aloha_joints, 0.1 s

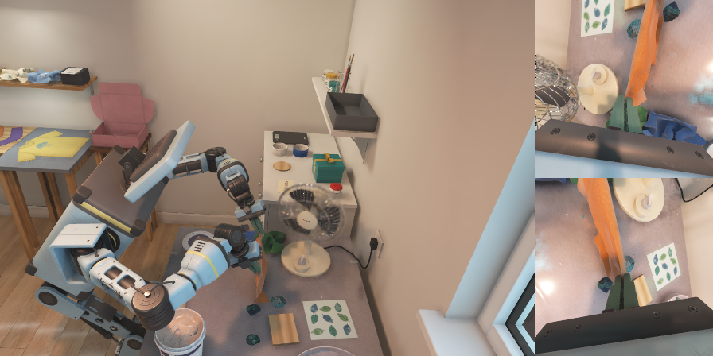R joints 132 43 -83 103 -102 77 -31, 618 -166 158, 46 19 -87, 88 0 47, 3. L joints 135 22 -85 93 -104 79 -21, 621 29 172, 46 -19 -87, -88 1 -47, 2. Torso joints 266. Base. Camera 631 -1145 1129, 0 86 -52, 100 3 6
[2.349, 0.382, -1.479, 1.618, -1.811, 1.371, -0.359, 0.02, 2.296, 0.743, -1.444, 1.795, -1.777, 1.340, -0.541, 0.02, 0.266, 0.000, 0.000, 0.000]

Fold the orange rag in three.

[2.367, 0.374, -1.464, 1.602, -1.779, 1.396, -0.372, 0.03, 2.317, 0.738, -1.430, 1.784, -1.748, 1.370, -0.550, 0.03, 0.266, 0.000, 0.000, 0.000]
